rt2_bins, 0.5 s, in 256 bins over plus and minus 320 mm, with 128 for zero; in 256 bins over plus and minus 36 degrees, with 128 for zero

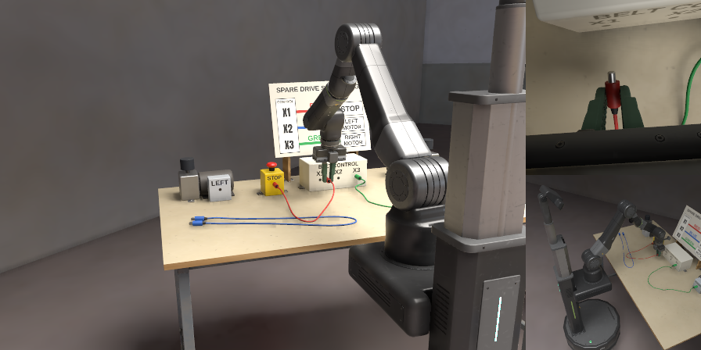R 650 -18 71, 13 0 -99, -4 -100 0, 15. Base. Camera -822 598 509, 94 -24 -26, -25 -97 -3

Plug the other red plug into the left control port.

0 138 128 121 128 128 130 254 128 128 128
